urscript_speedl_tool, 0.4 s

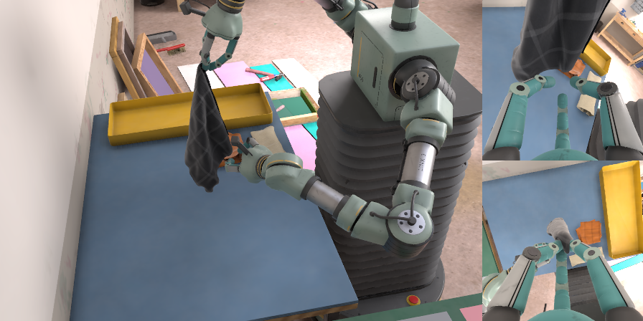R -107 543 1066, -39 92 4, 48 16 86, 0, tips 0 -7 148, 8 5 149, -6 1 148. L -47 797 1011, -44 44 78, 26 -78 58, 28, tips 0 22 147, 19 -11 146, -19 -11 147. Base. Camera 961, -3 62 78, 100 5 0

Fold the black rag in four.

speedl(in_tool([0.011, 0.011, 0.000, -0.08, 0.04, 0.21]), a=5) # right
rq_move(224) # right
set_thumb([0.000, 0.000, 0.000]) # right
set_index([0.000, 0.000, 0.000]) # right
set_middle([0.000, 0.000, 0.000]) # right
speedl(in_tool([0.003, 0.021, 0.012, 0.05, 0.06, -0.05]), a=5) # left
rq_move(205) # left
set_thumb([0.000, 0.000, 0.000]) # left
set_index([0.000, 0.000, 0.000]) # left
set_middle([0.000, 0.000, 0.000]) # left
set_base([0.000, 0.000, 0.000])
